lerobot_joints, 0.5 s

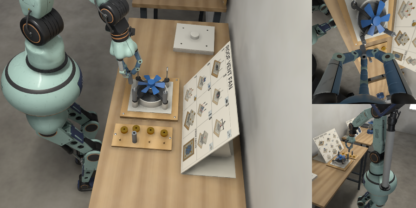R joints 41 -4 131 6 38 16, 268 -233 200, 12 -13 -98, 49 -85 17, 12, tips 0 -14 146, 12 7 146, -11 7 146. Torso joints 290. Base. Camera 160 -1111 1071, 15 62 -77, 98 -22 1
{"j1.pos": 40.6, "j2.pos": -4.3, "j3.pos": 131.1, "j4.pos": 5.7, "j5.pos": 37.9, "j6.pos": 15.7, "grip.pos": 8, "thumb_x.pos": 0.0, "thumb_y.pos": -14.4, "thumb_z.pos": 146.1, "index_x.pos": 12.5, "index_y.pos": 6.7, "index_z.pos": 145.7, "middle_x.pos": -10.9, "middle_y.pos": 6.6, "middle_z.pos": 146.0, "t1.pos": 290.2, "forward.pos": 0.0, "left.pos": 0.0, "turn_left.pos": 0.0}

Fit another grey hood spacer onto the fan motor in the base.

{"j1.pos": 23.0, "j2.pos": -6.1, "j3.pos": 132.3, "j4.pos": 2.3, "j5.pos": 38.3, "j6.pos": 23.6, "grip.pos": 0, "thumb_x.pos": 0.0, "thumb_y.pos": -2.7, "thumb_z.pos": 140.5, "index_x.pos": -1.6, "index_y.pos": -2.0, "index_z.pos": 136.9, "middle_x.pos": 4.0, "middle_y.pos": -2.3, "middle_z.pos": 137.1, "t1.pos": 290.2, "forward.pos": 0.0, "left.pos": -0.1, "turn_left.pos": 0.0}
